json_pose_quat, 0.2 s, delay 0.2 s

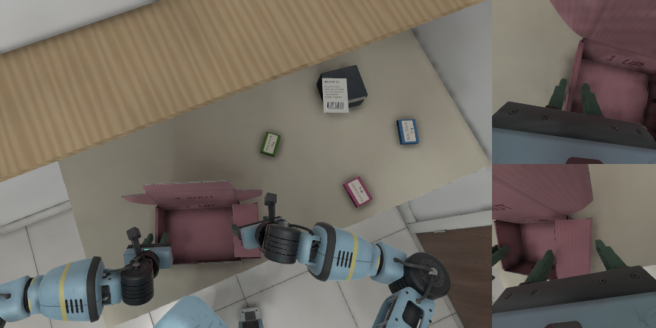R 431 -166 122, 31 24 -92, 9 -97 -23, 79. L 444 92 80, 49 -7 -87, -13 -99 0, 29. Base. Camera 365 -133 1069, 24 -5 -97, -18 -98 1
{"right": {"position": [0.431, -0.166, 0.122], "rotation": [0.120, -0.979, -0.025, -0.160], "gripper": 0.079}, "left": {"position": [0.444, 0.092, 0.080], "rotation": [0.017, 0.964, -0.064, 0.256], "gripper": 0.029}, "base": [0.000, 0.000, 0.000]}

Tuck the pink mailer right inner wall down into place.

{"right": {"position": [0.414, -0.179, 0.114], "rotation": [0.243, -0.968, 0.053, -0.039], "gripper": 0.068}, "left": {"position": [0.451, 0.092, 0.027], "rotation": [0.017, 0.964, -0.064, 0.257], "gripper": 0.022}}
